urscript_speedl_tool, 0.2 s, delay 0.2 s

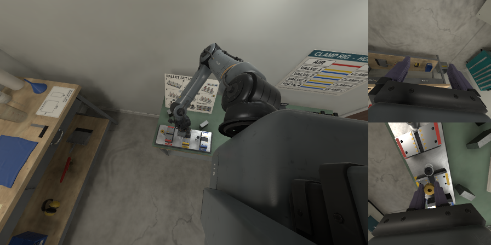R -5 826 240, 1 100 -1, 29 1 96, 25. L -247 694 -442, -39 91 -15, -3 -18 -98, 94. Base. Head -80 69. Camera 999, 0 93 36, 100 0 0

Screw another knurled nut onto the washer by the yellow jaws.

speedl(in_tool([0.010, 0.000, 0.044, 0.02, 0.02, -0.04]), a=5) # right
rq_move(254) # right
speedl(in_tool([0.000, 0.000, 0.000, 0.00, 0.00, 0.00]), a=5) # left
rq_move(0) # left
set_base([0.000, 0.000, 0.00])
set_head([0.00, 0.00])
